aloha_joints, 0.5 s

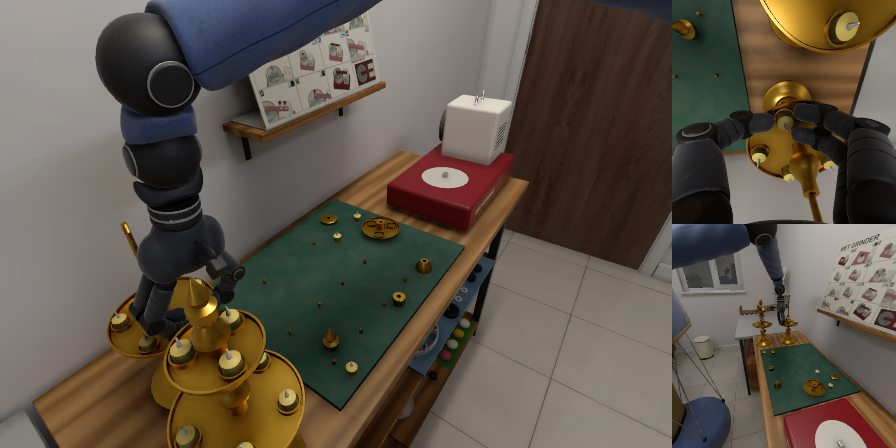R joints 107 20 -114 96 -65 10 86, 816 0 955, 9 8 -99, 16 98 9, 21, tips 0 -23 159, 15 20 161, -15 20 160. Torso joints 685. Base. Camera 421 186 1373, 47 -67 -57, -84 -55 -5
[1.875, 0.342, -1.985, 1.672, -1.138, 0.182, 1.497, 0.14, 0.000, -0.023, 0.159, 0.015, 0.020, 0.161, -0.015, 0.020, 0.160, 0.685, 0.000, 0.000, 0.000]

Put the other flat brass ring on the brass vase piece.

[1.892, 0.348, -1.974, 1.680, -1.153, 0.196, 1.499, 0.26, 0.000, -0.034, 0.159, 0.015, 0.032, 0.160, -0.015, 0.032, 0.160, 0.685, 0.000, 0.000, 0.000]
